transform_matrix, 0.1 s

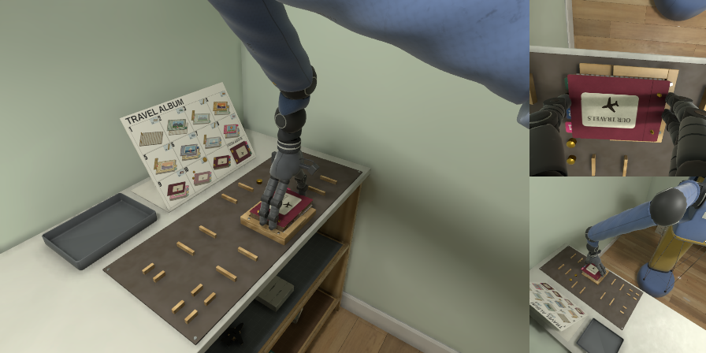R 524 -749 48, 1 1 -100, 34 94 1, 151, tips 0 -87 177, 15 86 178, -15 86 178. Base. Camera 358 16 633, 24 -81 -53, -96 -29 0
matrix: -0.940 0.341 0.006 0.524 0.341 0.940 0.011 -0.749 -0.002 0.012 -1.000 0.048; gripper: 0.151; thumb: 0.000 -0.087 0.177; index: 0.015 0.086 0.178; middle: -0.015 0.086 0.178
base: 0.000 0.000 0.000

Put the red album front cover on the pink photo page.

gripper: 0.136; thumb: 0.000 -0.082 0.178; index: 0.015 0.083 0.180; middle: -0.015 0.083 0.180
